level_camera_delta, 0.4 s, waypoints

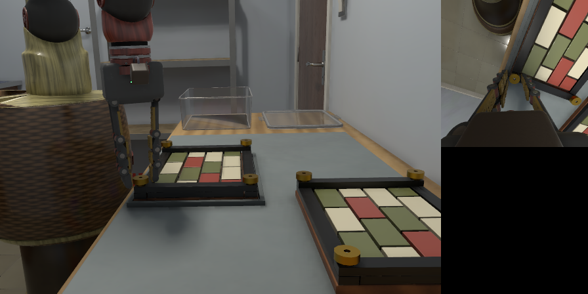R -141 199 651, 0 100 0, 93 0 38, 33. Camera 268, -1 24 97, 100 3 0

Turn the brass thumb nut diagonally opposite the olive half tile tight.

R500501500500501500480
